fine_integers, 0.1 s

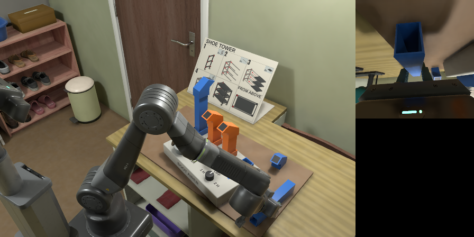R 356 -514 42, 70 -22 -68, 30 96 0, 30. Base. Camera -361 -626 956, 65 44 -62, 53 -85 -5
35561,-51444,4193,3469,23034,-1563,2975,0,0,0

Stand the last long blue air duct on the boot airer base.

35570,-51361,5304,3470,23041,-1565,0,-3,-3,0
